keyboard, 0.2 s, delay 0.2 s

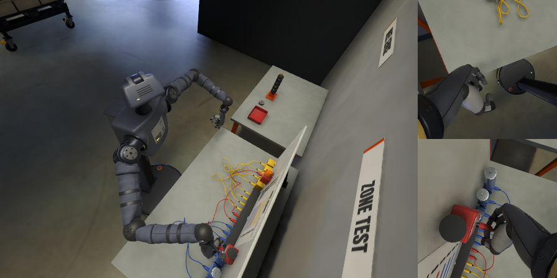R 165 1038 102, 66 70 27, -43 64 -63, 3, tips 18 34 106, 18 58 108, 6 45 63, -10 43 56, -22 42 51. L 154 1167 950, -76 64 -3, -59 -68 43, 13, tips 17 -27 106, 17 -67 108, 7 -43 74, -10 -40 66, -22 -39 60. Base. Camera 1311, 9 82 57, 99 -11 0

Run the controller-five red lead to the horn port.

R> d2 f1 x3
